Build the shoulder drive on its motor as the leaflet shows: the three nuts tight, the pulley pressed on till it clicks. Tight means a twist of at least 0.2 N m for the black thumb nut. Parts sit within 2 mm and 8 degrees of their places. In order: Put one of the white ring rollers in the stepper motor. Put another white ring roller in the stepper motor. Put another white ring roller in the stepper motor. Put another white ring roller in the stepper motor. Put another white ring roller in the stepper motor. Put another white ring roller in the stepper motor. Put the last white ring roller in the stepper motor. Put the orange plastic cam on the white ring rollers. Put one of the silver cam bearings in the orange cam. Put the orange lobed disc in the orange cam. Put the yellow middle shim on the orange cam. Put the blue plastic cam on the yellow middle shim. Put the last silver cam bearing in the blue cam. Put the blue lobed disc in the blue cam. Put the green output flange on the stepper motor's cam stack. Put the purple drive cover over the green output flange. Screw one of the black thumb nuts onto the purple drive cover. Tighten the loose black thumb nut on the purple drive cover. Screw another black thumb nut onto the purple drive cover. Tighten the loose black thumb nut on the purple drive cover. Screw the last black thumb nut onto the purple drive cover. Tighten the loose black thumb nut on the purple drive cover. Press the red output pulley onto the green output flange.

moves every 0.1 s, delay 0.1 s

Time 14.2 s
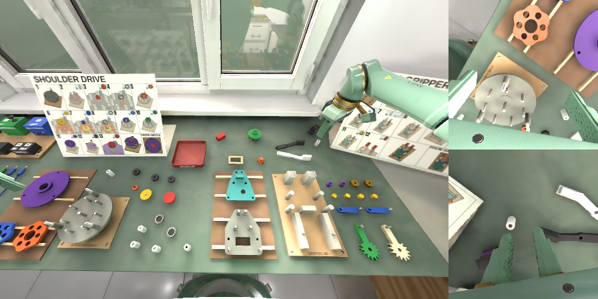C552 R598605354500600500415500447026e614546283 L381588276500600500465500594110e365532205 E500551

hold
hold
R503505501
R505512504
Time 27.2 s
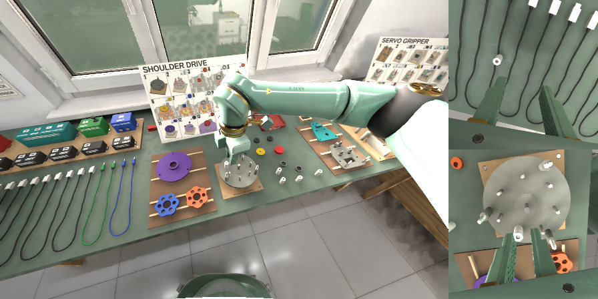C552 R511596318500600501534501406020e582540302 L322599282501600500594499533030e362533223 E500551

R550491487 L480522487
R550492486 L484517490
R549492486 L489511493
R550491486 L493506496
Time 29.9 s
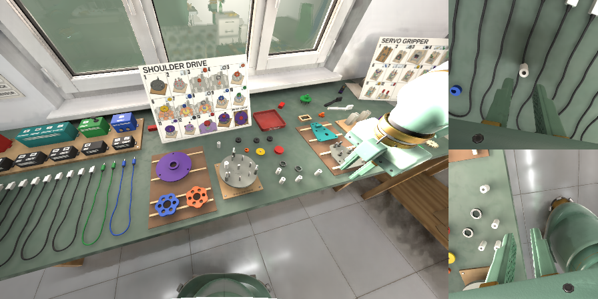C552 R580585299500600500534500406020e635535252 L314608277500600500594500533026e362530228 E500551

Le501490506
L500499499e502488507
Le502489508
R500500500 L500499500e502490509
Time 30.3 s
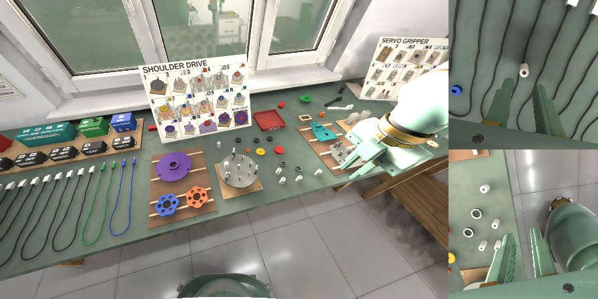C552 R580585299500600500534500406020e635535252 L314608277500600500594500533026e363527230 E500551

Le502489511
Le503488512
Le504488514
Le504490513
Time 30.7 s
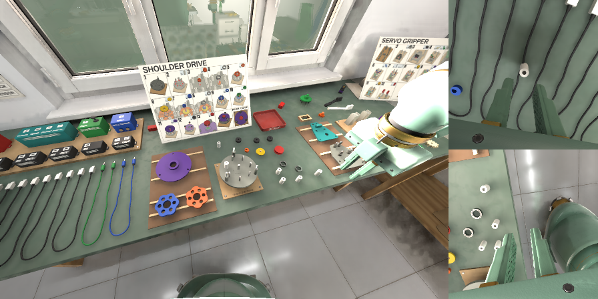C552 R580585299500600500534500406020e635535252 L314608277500600500594500533026e365520237 E500551

hold
Le501497505
hold
hold
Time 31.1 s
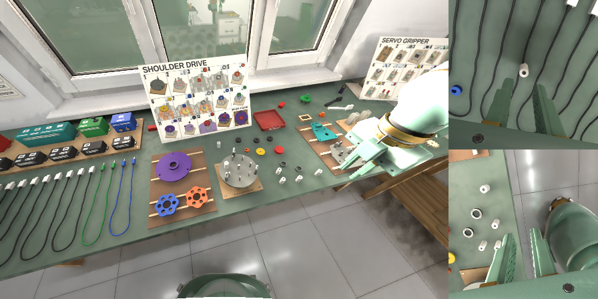C552 R580584299500600500534500406020e635535252 L314608277500600500594500533026e366519239 E500551

L500508500
L500517499
L500524500
L501527500
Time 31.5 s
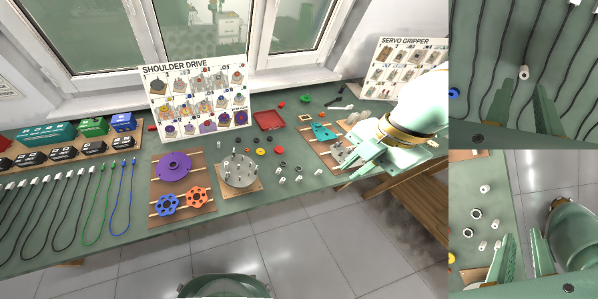C552 R580585299500600500534500406020e635535252 L314613277500600500594500533026e364524239 E500551

L501523500
L500514500
L500506500
hold
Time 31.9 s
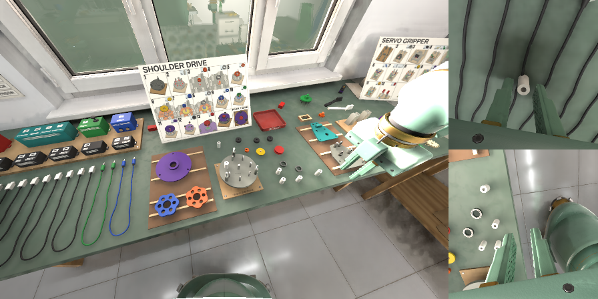C552 R580585299500600500534500406020e635535252 L314621277500600500594500533026e364529239 E500551

hold
L500499500500499500485
hold
L500500499
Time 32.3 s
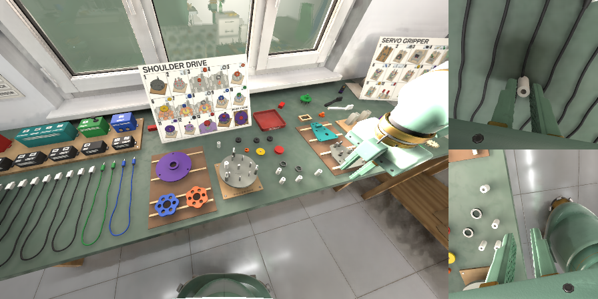C552 R580585299500600500534500406020e635535252 L314621277500600500594500534012e363529239 E500551

hold
hold
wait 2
Le499506491
Le497511488
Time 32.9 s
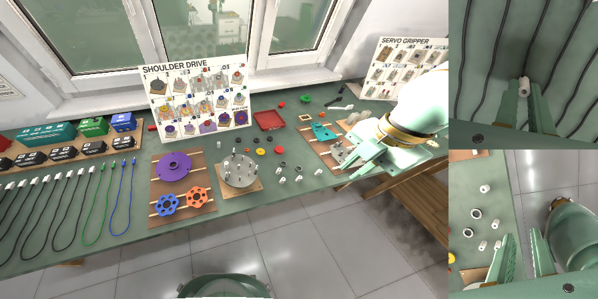C552 R580585299500600500534500406020e635535252 L314622277500600500594500534013e363530237 E500551

Le499510489
Le499509492
Le500508494
Re500499500 Le499507494
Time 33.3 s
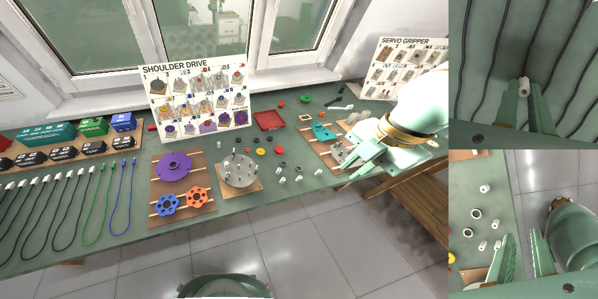C552 R580585299500600500534500406020e635535252 L314622277500600500594500534013e362534234 E500551

hold
Re500500501 Le500506496
hold
Le499504497
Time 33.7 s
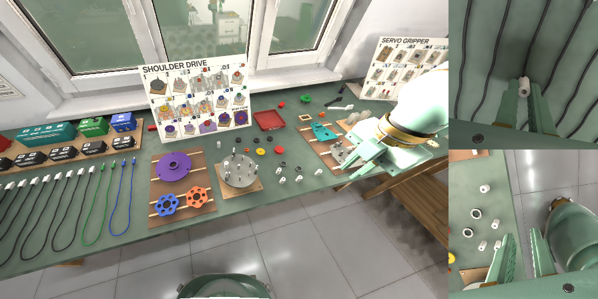C552 R580584299500600500534500406020e635534252 L314621277500600500594500534013e362536231 E500551

hold
Le500506498
hold
L501500501
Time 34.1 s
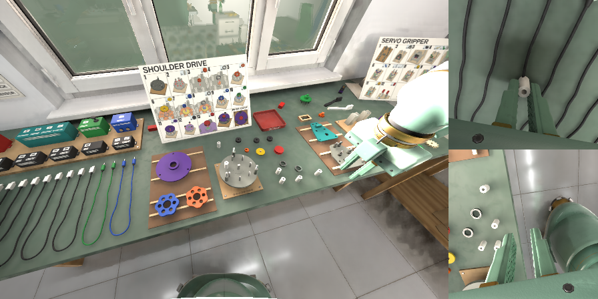C552 R580585299500600500534500406020e635535252 L314622277500600500594500534013e362538231 E500551

hold
Re500500499 Le500504498
hold
hold
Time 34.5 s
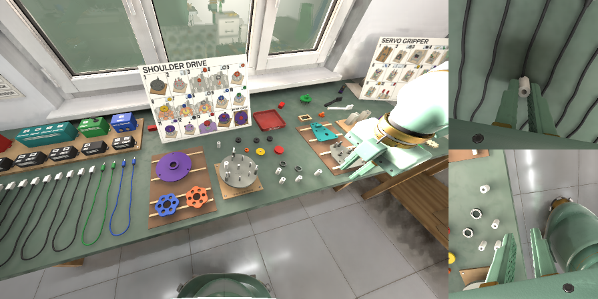C552 R580585299500600500534500406020e635534252 L314622277500600500594500534013e362539230 E500551

Re499500500 Le500504498
hold
hold
L500494500
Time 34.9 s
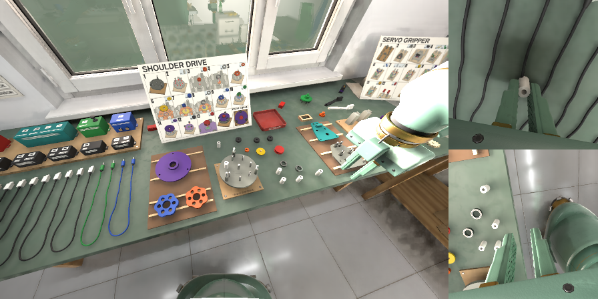C552 R580584299500600500534500406020e635534251 L314621277500600500594500534013e362539229 E500551

L500485500
Re499500500 L500470499e500496488
L501458499e499495484
Re499502501 L515462502500502500500
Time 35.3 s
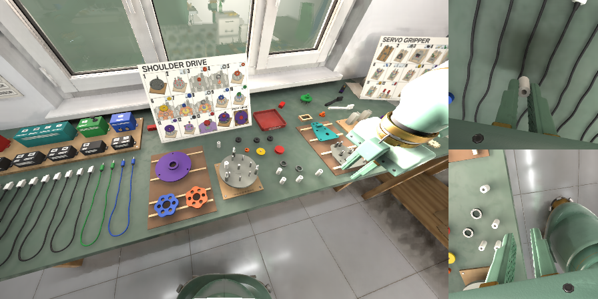C552 R580584299500600500534500406020e635533251 L315609277500600500594500534013e362537224 E500551

L532475505499505500500
L544487508499506500500
L551494510500507499500
L553497509500507499500
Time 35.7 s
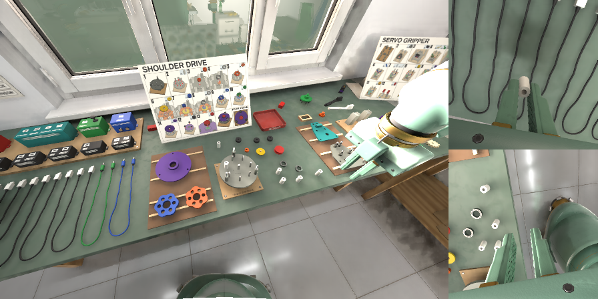C552 R580584299500600500534500406020e635534252 L332602280499600500597501526013e363534215 E500551

L553497509500507499500
L553497510500507499500e501500494
L554498510500507499500e500502499
L554498510500507499500e499502504
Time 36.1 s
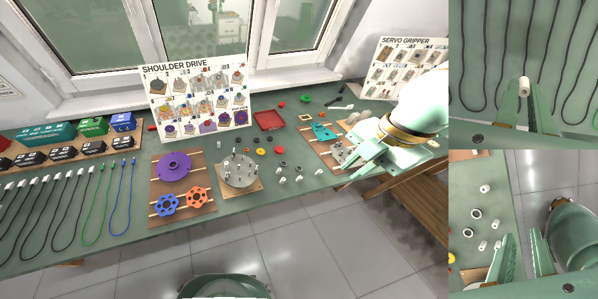C552 R580584299500600500534500406020e635534252 L355601284499600500599501515013e363534213 E500551

L554497509500507499500e498504507
L553497509500507499500
L553497509500507499500
L553498510499508499500
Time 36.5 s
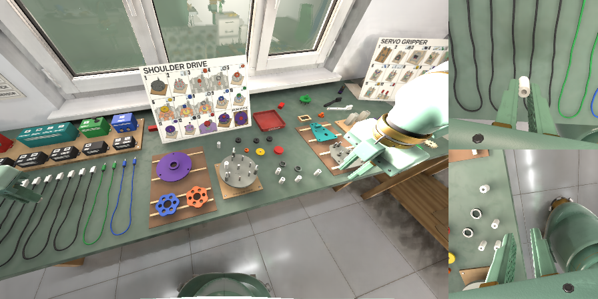C552 R580585299500600500534500406020e635535252 L375601289499600501600501506013e363536217 E500551

L553497510499508499500
L553497509500507499500
L553497509500507499500
L553498509500507499500
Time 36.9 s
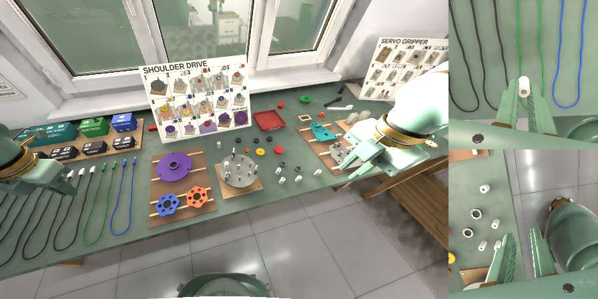C552 R580585299500600500534500406020e635535252 L402599293499600500600501493013e362539233 E500551

L552498510500507499500
L552497510500507499500
L552496509500507500500
L553497509500507500500
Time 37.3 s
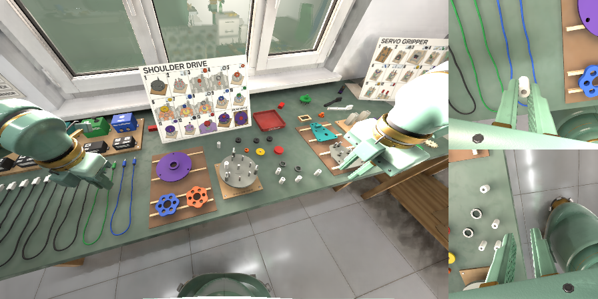C552 R580585299500600500534500406020e635535252 L425598297499600500598501483013e367544254 E500551

L552497510500507499500e524505552
L552497509500507499500
L551497509500507500500
L552497509500508500500
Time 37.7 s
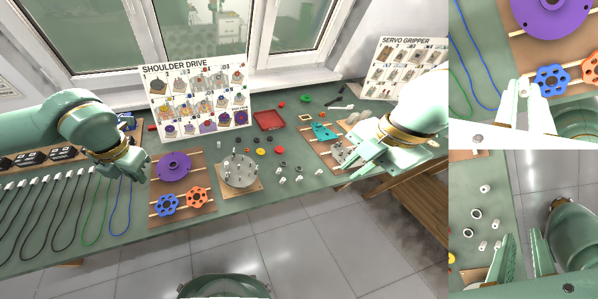C552 R580584299500600500534500406020e635534252 L448596301499600500596501472013e381545277 E500551

L552497509500508499500
L552497510501507499500
L552497510501507499500
L551497509500507499500
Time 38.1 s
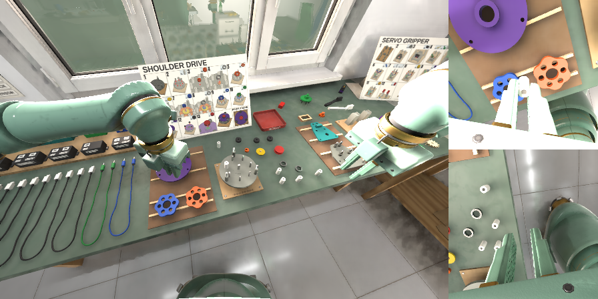C552 R580584299500600500534500406020e635534252 L471595305499600500592501461013e400545294 E500551

L552497510500507499500
L551498510501507500500
L550498510501507500500
L545497509500506499500
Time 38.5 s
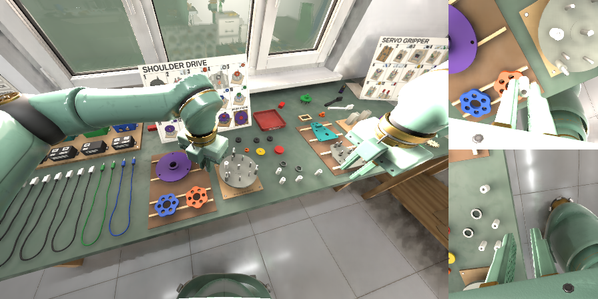C552 R580584299500600500534500406020e635535252 L494594309499600500588501452013e423544303 E500551

L537498507500505499500
L523502505501503499500
L511505503
L503505501501501499500
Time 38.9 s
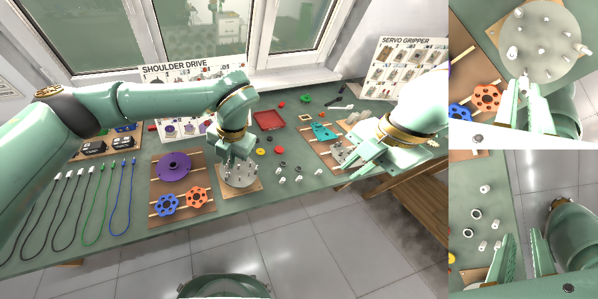C552 R580584299500600500534500406020e635535252 L505595311499600500585501447013e433543305 E500551

hold
hold
hold
hold
L499505498
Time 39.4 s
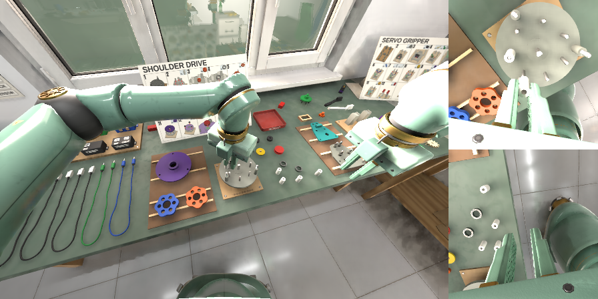C552 R580584299500600500534500406020e635535252 L506596311500600500585500447013e434544305 E500551

L498510495
L498512496
L499512499
L500510500
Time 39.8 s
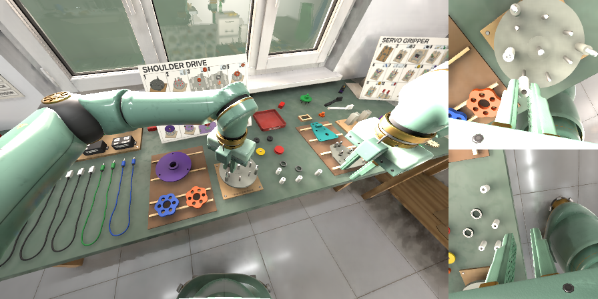C552 R580584299500600500534500406020e635535252 L505600310500600500585500447013e433547304 E500551

L500507500
L500503499
hold
L500502499499500500500
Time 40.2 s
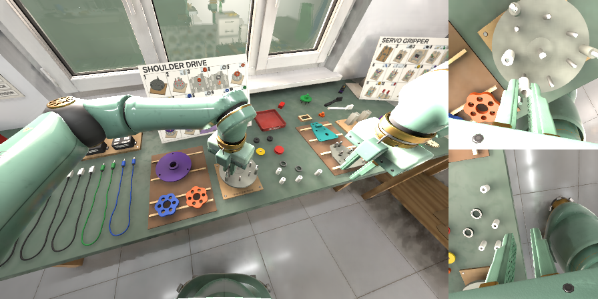C552 R580584299500600500534500406020e635535252 L505602310500600501585500447013e433548304 E500551

hold
hold
L500505500
L500510500
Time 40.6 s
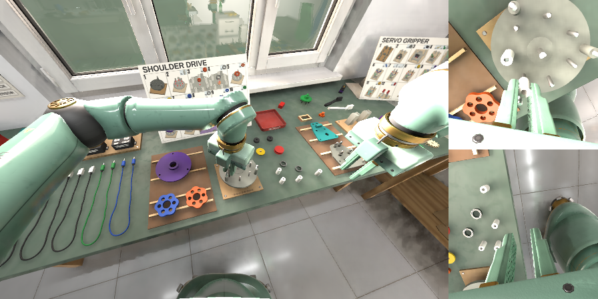C552 R580584299500600500534500406020e635535252 L505603310500600500585500447013e433549304 E500551

L499511500
L499510500
L500506500
L500502500500500500507
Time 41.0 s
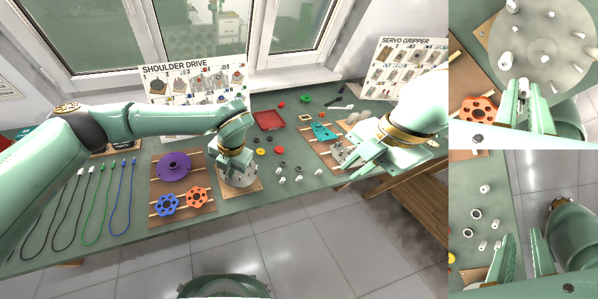C552 R580584299500600500534500406020e635535252 L505607310500600500585500447013e433551304 E500551

hold
hold
hold
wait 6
L499492499
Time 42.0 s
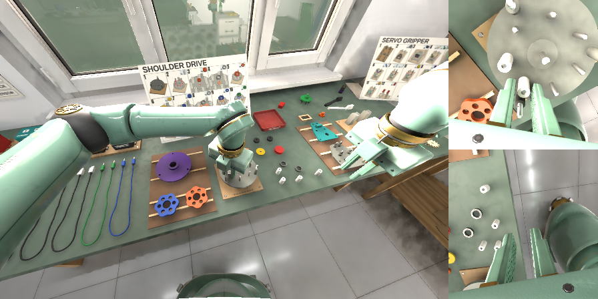C552 R580584299500600500534500406020e635535252 L505608310500600500585500447020e433552304 E500551

L499482499
L497469499e497484501
L491462498e492480501
L473472496
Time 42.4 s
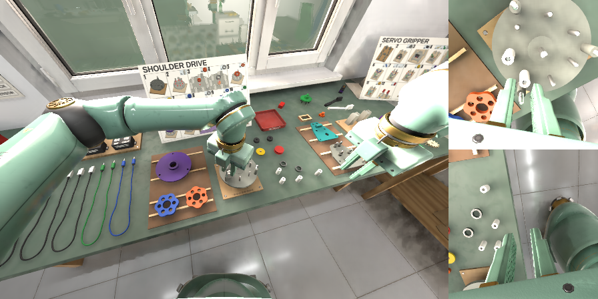C552 R580585299500600500534500406020e635535252 L504598310500600500585500447020e431545304 E500551

L456488495
L449495495
L447497493
L448497493
